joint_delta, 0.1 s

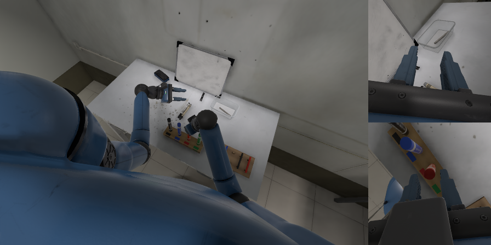R joints -44 11 109 5 -99 -13, 414 130 932, 20 31 -93, 85 -53 0, 35. L joints 28 13 86 71 -88 72, 582 245 952, 52 -79 -32, -82 -36 -44, 39. Torso joints 695. Base. Camera 90 27 1603, 45 19 -87, 40 -92 0

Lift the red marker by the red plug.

R498495475499531499500
